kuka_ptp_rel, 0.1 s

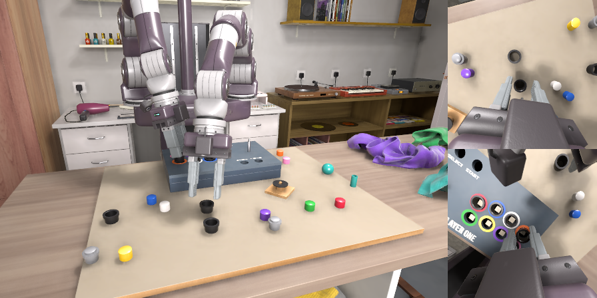R joints -7 6 35 107 26 22 -65, 424 -105 90, 17 19 -97, 75 -66 0, 30. L joints -26 51 15 58 0 35 0, 609 -80 61, 32 -16 -93, -44 -90 0, 42. Torso joints 686. Base. Camera 1133 -192 353, -90 26 -34, 28 96 0

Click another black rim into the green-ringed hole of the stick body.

R: PTP_REL {A1 -0.09, A2 0.06, A3 0.18, A4 -0.02, A5 0.20, A6 -0.21, A7 -0.14}
R: GRIP(0.0)
L: PTP_REL {A1 0.12, A2 0.54, A3 0.30, A4 -0.09, A5 0.09, A6 -0.74, A7 -0.18}
